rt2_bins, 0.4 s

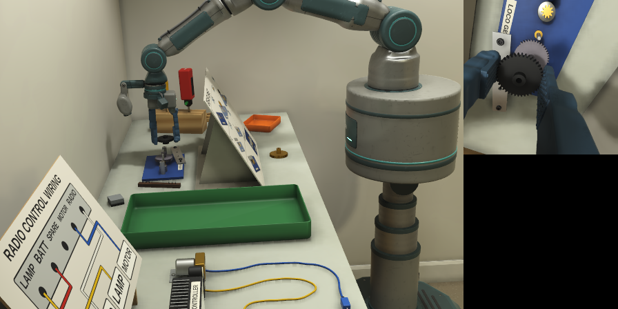R 762 72 86, 4 0 -100, 99 9 4, 48. Base. Camera 547 1839 657, 0 -94 -34, -100 2 -5

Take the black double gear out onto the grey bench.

0 123 59 124 129 127 154 146 128 128 128
